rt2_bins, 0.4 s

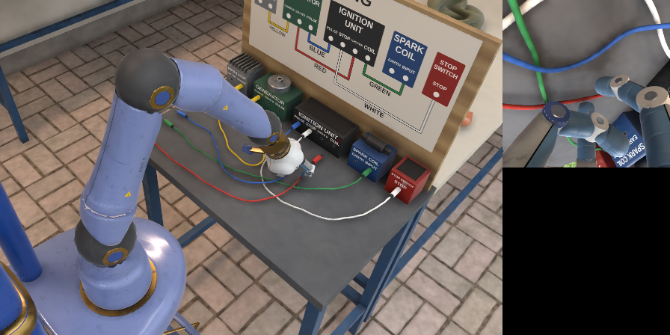R 538 -83 19, 50 -6 -86, 86 -9 50, 28, tips 0 28 100, 16 9 147, -16 10 147. Base. Camera -163 -535 910, 52 44 -73, 69 -72 5

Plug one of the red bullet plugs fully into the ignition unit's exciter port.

0 128 128 130 128 128 128 220 128 119 139 123 125 122 133 125 122 128 128 128
